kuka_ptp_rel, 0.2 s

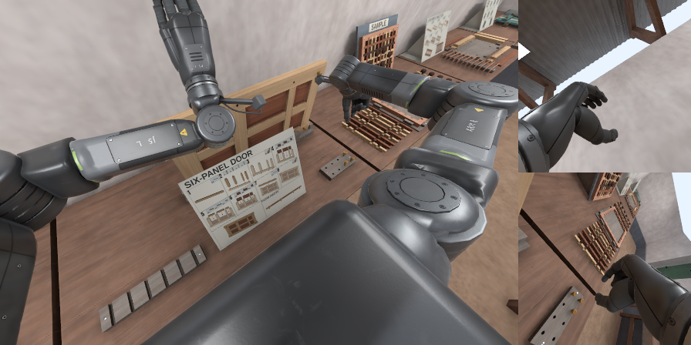R joints 71 86 -79 86 49 -92 77, 321 -683 230, -31 -6 -95, 16 -99 1, 15, tips 15 26 124, 15 68 125, 7 44 74, -10 40 66, -21 39 59. L joints 89 -4 -93 96 -39 -88 89, 494 -178 560, 98 -18 1, 2 7 -100, 60, tips 15 -9 124, 21 -84 126, 4 -84 126, -12 -84 122, -27 -87 109. Torso joints 393. Base. Head -35 55. Camera 50 -43 676, 47 -33 -82, -57 -82 0

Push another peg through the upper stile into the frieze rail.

R: PTP_REL {A1 -2.25, A2 -2.31, A3 -1.94, A4 -2.34, A5 -2.29, A6 -1.68, A7 -3.10}
L: GRIP(60.4)
